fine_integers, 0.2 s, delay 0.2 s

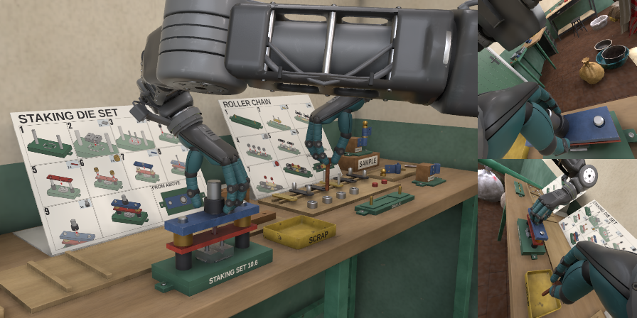R 497 25 176, 0 -1 -100, 56 83 -1, 5, tips 15 37 124, 21 56 125, 3 59 125, -12 52 122. L 516 298 123, 0 0 -100, 87 50 1, 45, tips 15 -17 124, 21 -77 126, 4 -77 125, -13 -77 122. Base. Camera -165 759 354, 78 -60 -18, -61 -80 0
49722,2523,17578,-9163,-30040,99,541,1471,3689,12385,2122,5599,12471,332,5860,12504,-1249,5230,12192,51593,29783,12329,15731,27176,98,4499,1497,-1686,12410,2099,-7699,12558,411,-7671,12504,-1256,-7740,12166,0,0,0

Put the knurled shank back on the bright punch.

49678,2518,17565,-9162,-30038,108,0,1494,4934,11932,2035,5215,12357,421,4983,12111,-1245,5275,12183,51376,29760,12438,666,31373,28,4484,1527,-1726,12411,2095,-7693,12560,403,-7644,12499,-1253,-7758,12167,-1,-1,0
